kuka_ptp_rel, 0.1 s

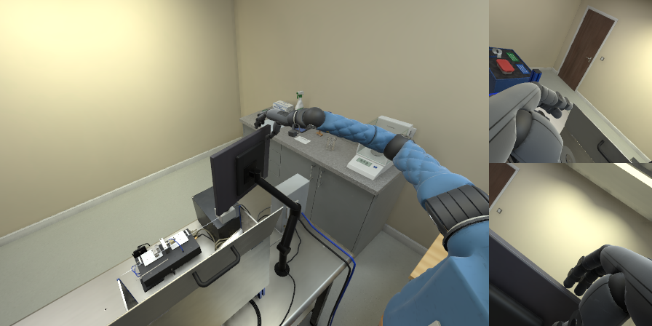R joints 140 101 -122 99 -138 48 -136, 472 -692 1501, 50 -28 -82, 68 -46 57, 45, tips 17 16 124, 26 77 125, 6 78 125, -15 78 121. L joints 80 44 -33 134 -111 89 -61, 406 99 1642, 23 -84 -49, -96 -29 6, 96, tips 17 13 122, 29 -106 124, 6 -107 125, -18 -107 121. Torso joints 700. Camera 418 115 1932, 14 -80 -59, -99 -13 -5

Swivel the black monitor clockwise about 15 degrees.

R: PTP_REL {A1 -0.04, A2 -0.06, A3 -0.08, A4 -0.03, A5 -0.07, A6 -0.06, A7 0.14}
R: GRIP(37.6)
R: SET_thumb({thumb_x 0.0, thumb_y 1.9, thumb_z 0.0})
R: SET_index({index_x -0.2, index_y -1.9, index_z 0.0})
R: SET_middle({middle_x 0.0, middle_y -2.0, middle_z 0.0})
R: SET_ring({ring_x 0.2, ring_y -1.9, ring_z 0.0})
